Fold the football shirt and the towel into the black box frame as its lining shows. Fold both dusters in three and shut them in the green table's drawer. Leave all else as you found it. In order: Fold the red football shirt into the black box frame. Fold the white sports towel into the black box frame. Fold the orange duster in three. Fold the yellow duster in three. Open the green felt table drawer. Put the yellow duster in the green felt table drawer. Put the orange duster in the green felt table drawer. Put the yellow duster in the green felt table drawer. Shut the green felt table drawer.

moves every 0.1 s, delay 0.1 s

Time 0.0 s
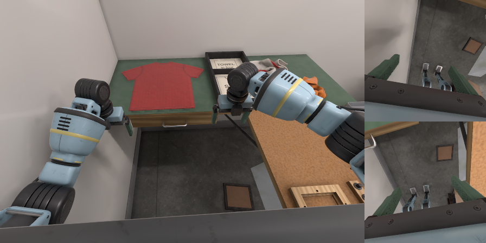C550 R548630360500600501600500507110e597574300 L437635346500600500600500506110e423605274 E497550

hold
E490498
E465493
E431487
E401482
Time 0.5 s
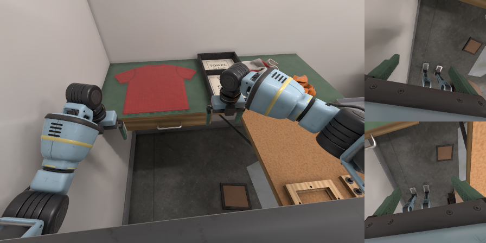C549 R532630364500600501598500519110e588574311 L423635336500600500598500519110e418606264 E490548

E383478
E383478
E402482
E435488
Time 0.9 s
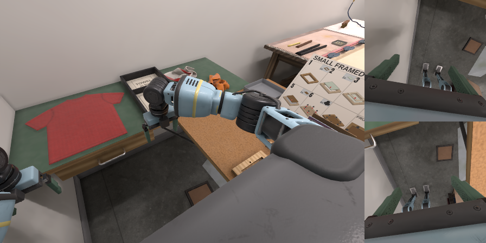C543 R466632361500600501578500563110e540576340 L383637286500600500578500562110e412607219 E462543

hold
hold
hold
hold
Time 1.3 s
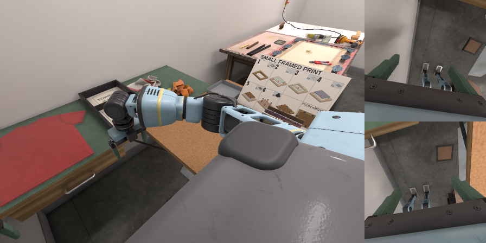C542 R451632356500600501570500572110e527576344 L377638271500600500570500571110e414608209 E455542

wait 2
R504485502501500501500
R508469504502500502500
R510462505503500503500
R510465504502500502500
